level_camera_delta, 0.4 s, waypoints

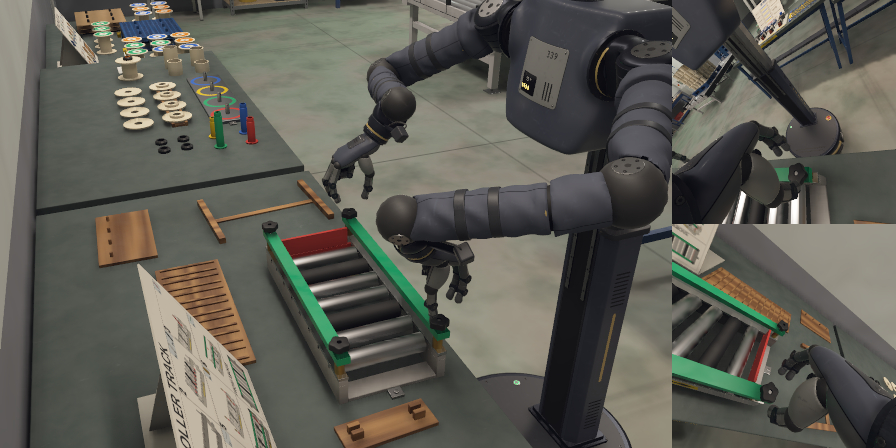R 21 676 1345, 0 100 0, -99 0 -14, 46, tips 15 16 124, 24 77 125, 6 77 125, -10 41 65, -21 39 59. L 171 680 947, 1 100 0, -69 0 -72, 45, tips 15 -17 124, 24 -77 126, 6 -77 125, -10 -40 65, -21 -39 59. Base. Camera 830, -1 49 87, 100 2 0

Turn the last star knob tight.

R500500500500500500499t501501500i500500500m500500501r500499501l500500500 L500500500500500500501t500500500i500500499m500500500r500500500l500500500 B510500507
